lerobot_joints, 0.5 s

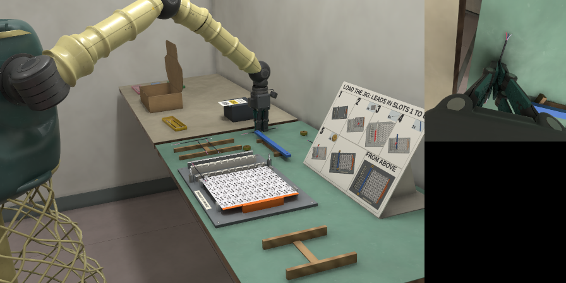R joints 114 -1 -17 69 -158 48 -171, 914 -349 17, 0 0 -100, -50 -86 0, 3. Torso joints 604. Base. Camera -598 -1501 642, 68 65 -33, 67 -74 -7
{"j1.pos": 113.5, "j2.pos": -0.9, "j3.pos": -17.1, "j4.pos": 69.3, "j5.pos": -158.0, "j6.pos": 47.7, "j7.pos": -171.3, "grip.pos": 2, "t1.pos": 604.3, "forward.pos": 0.0, "left.pos": 0.0, "turn_left.pos": 0.0}

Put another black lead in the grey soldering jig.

{"j1.pos": 115.5, "j2.pos": -1.2, "j3.pos": -17.6, "j4.pos": 70.4, "j5.pos": -158.0, "j6.pos": 48.7, "j7.pos": -171.1, "grip.pos": 0, "t1.pos": 604.2, "forward.pos": 0.0, "left.pos": 0.0, "turn_left.pos": 0.0}
